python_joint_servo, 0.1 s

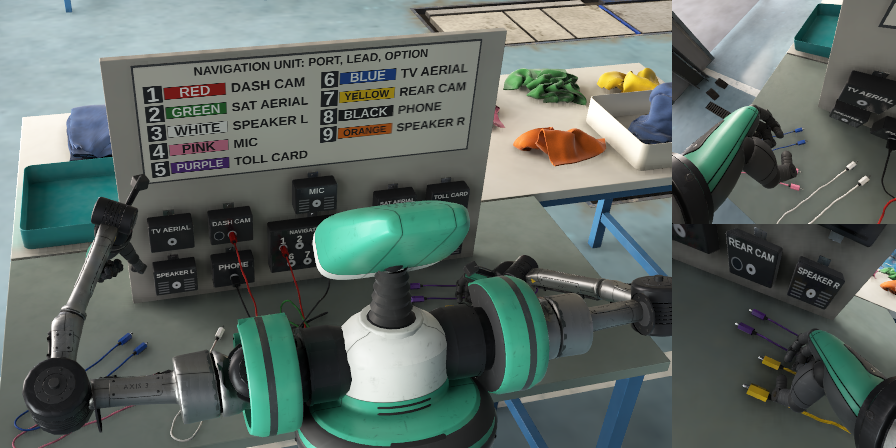R joints 97 92 -111 118 -115 29 -131, 472 -328 6, 3 32 -95, 100 -9 0, 12, tips 17 28 106, 18 66 107, 6 43 75, -10 40 66, -21 39 60. L joints 137 92 -104 117 -99 89 -98, 459 397 247, 11 -41 -91, -61 -74 26, 12, tips 17 -28 107, 17 -66 108, 6 -44 75, -10 -40 66, -22 -39 59. Torso joints 205. Base. Camera -889 367 1272, 79 -23 -57, -25 -97 3
right.servo_j([1.699, 1.599, -1.938, 2.052, -2.000, 0.509, -2.293])
right.gripper.move(0.012)
right.move_thumb(0.017, 0.028, 0.106)
right.move_index(0.018, 0.066, 0.107)
right.move_middle(0.006, 0.043, 0.075)
right.move_ring(-0.010, 0.040, 0.066)
right.move_little(-0.021, 0.039, 0.060)
left.servo_j([2.384, 1.614, -1.809, 2.037, -1.724, 1.559, -1.704])
left.gripper.move(0.012)
left.move_thumb(0.017, -0.028, 0.107)
left.move_index(0.017, -0.066, 0.108)
left.move_middle(0.006, -0.044, 0.075)
left.move_ring(-0.010, -0.040, 0.066)
left.move_little(-0.022, -0.039, 0.059)
torso.move(0.205)
base.move(0.000, 0.000, 0.000)

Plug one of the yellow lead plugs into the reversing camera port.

right.servo_j([1.690, 1.576, -1.938, 2.068, -2.067, 0.515, -2.214])
right.move_thumb(0.017, 0.027, 0.106)
right.move_index(0.017, 0.066, 0.107)
right.move_ring(-0.010, 0.041, 0.065)
left.move_thumb(0.017, -0.028, 0.106)
left.move_index(0.017, -0.067, 0.107)
left.move_middle(0.006, -0.043, 0.075)
left.move_ring(-0.010, -0.041, 0.066)
left.move_little(-0.021, -0.039, 0.059)
